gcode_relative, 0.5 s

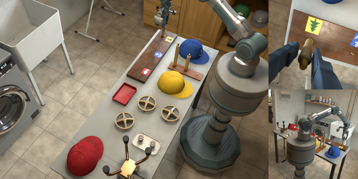R 718 -114 157, -1 0 -100, -24 97 1, 34. Base. Camera -197 1198 1422, 41 -44 -80, -73 -68 0

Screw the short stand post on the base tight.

G91 G1 X-10.0 Y-13.0 Z0.3 A0.4 B-0.4 C63.8 S33.7
